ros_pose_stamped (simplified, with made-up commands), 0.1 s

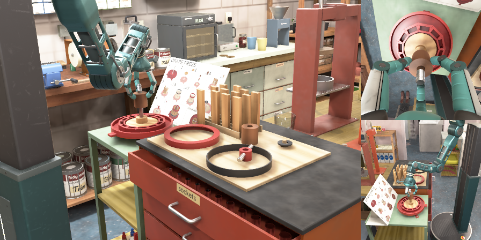R 512 210 92, 0 0 -100, -57 -82 0, 45, tips 0 -31 152, 27 16 152, -26 15 152. Base. Camera -541 -871 481, 73 61 -32, 63 -77 -4
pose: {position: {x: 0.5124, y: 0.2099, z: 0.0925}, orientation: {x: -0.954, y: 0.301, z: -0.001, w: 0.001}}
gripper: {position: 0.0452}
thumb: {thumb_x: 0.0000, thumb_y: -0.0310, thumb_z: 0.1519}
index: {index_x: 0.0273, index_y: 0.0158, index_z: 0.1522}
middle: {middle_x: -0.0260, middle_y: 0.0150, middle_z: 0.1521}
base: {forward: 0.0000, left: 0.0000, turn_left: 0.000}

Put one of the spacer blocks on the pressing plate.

pose: {position: {x: 0.5127, y: 0.2101, z: 0.0620}, orientation: {x: -0.954, y: 0.301, z: -0.003, w: 0.003}}
gripper: {position: 0.0304}
thumb: {thumb_x: 0.0000, thumb_y: -0.0195, thumb_z: 0.1478}
index: {index_x: 0.0117, index_y: 0.0068, index_z: 0.1459}
middle: {middle_x: -0.0106, middle_y: 0.0061, middle_z: 0.1455}
